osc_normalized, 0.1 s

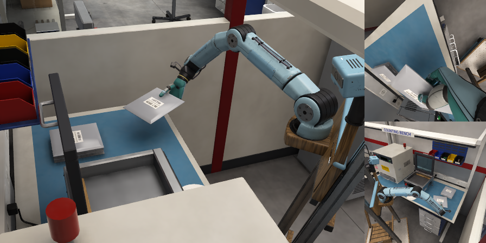R 886 -188 1019, 30 95 -1, -1 -1 -100, 14, tips 16 32 124, 21 61 125, 4 61 125, -13 60 122, -27 58 110. Camera 185 1244 2016, 31 -75 -58, -91 -41 5

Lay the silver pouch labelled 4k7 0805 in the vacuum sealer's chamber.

[-0.032, 0.127, 0.066, -0.003, 0.000, 0.083, 0.99, 0.000, 0.000, 0.000, 0.000, 0.000, 0.000, 0.000, 0.000, 0.000, 0.000, 0.000, 0.000, 0.000, 0.000, 0.000]
